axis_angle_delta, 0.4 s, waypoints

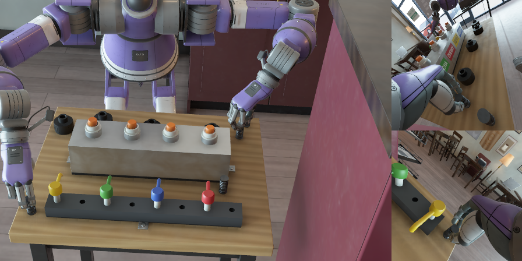R 668 -267 873, 0 0 -100, 99 10 0, 20, tips 15 29 124, 24 64 125, 7 64 126, -10 40 66. L 400 285 873, 0 0 -100, -47 88 0, 19, tips 15 -30 124, 24 -64 126, 6 -63 125, -10 -40 66. Base. Camera 1559 -3 1789, -77 11 -63, 9 99 5

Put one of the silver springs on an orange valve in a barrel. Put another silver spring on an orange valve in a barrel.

right position: 0.0 0.0 -0.4; rotation: -0.22 -0.95 0.23 0.3; gripper: 0.1; thumb: 0.1 1.1 -0.3; index: -0.1 -0.7 -0.2; middle: -0.1 -0.8 -0.3; ring: 0.0 0.0 -0.1
left position: 0.0 0.0 -0.4; rotation: 0.97 0.26 0.06 0.1; gripper: 0.0; thumb: 0.2 -1.8 -0.6; index: -0.2 0.9 -0.3; middle: -0.1 0.8 -0.4; ring: 0.0 0.0 -0.3
base: 0.0 0.0 0.0
